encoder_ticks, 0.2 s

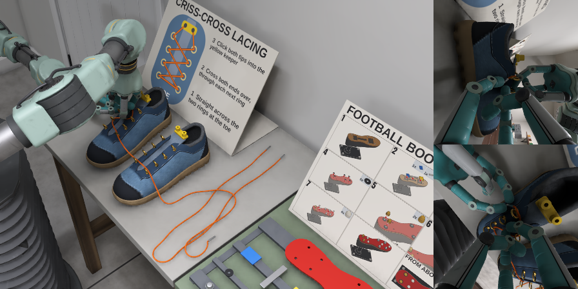R joints 111 -7 -108 63 -81 96 -111, 492 121 105, -14 10 -99, 81 -56 -17, 13, tips 0 24 111, 8 4 146, -9 5 147. L joints 35 69 -58 131 -21 -16 -60, 490 170 84, 73 -69 -6, 34 28 90, 18, tips 0 -28 101, 10 -6 147, -10 -6 147. Torso joints 203. Base. Camera 460 -954 1000, 18 69 -70, 97 -26 0
3307,1969,814,2766,1123,3136,787,13,0,24,111,8,4,146,-9,5,147,2452,2831,1392,3533,1810,1868,1362,18,0,-28,101,10,-6,147,-10,-6,147,203,0,0,2048

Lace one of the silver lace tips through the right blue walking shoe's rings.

3304,1967,812,2762,1123,3136,784,23,0,24,111,23,11,151,-8,5,147,2465,2830,1380,3528,1818,1876,1357,19,0,-29,103,10,-5,147,-11,-5,146,203,0,0,2048
